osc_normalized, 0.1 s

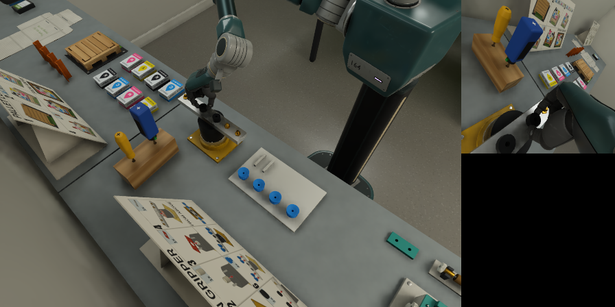R 493 -236 150, 0 0 -100, 65 -76 0, 11, tips 15 28 124, 15 63 125, 7 45 63, -10 42 56, -22 42 51. Base. Camera 731 334 765, -28 -50 -82, -83 56 -6

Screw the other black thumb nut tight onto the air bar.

[-0.003, 0.000, 0.000, 0.001, 0.000, -0.159, 1.00, -0.001, 0.019, -0.003, 0.003, -0.019, -0.006, 0.000, 0.000, 0.000, 0.000, 0.000, 0.000, 0.000, 0.000, 0.000, 0.000, 0.000, 0.000]
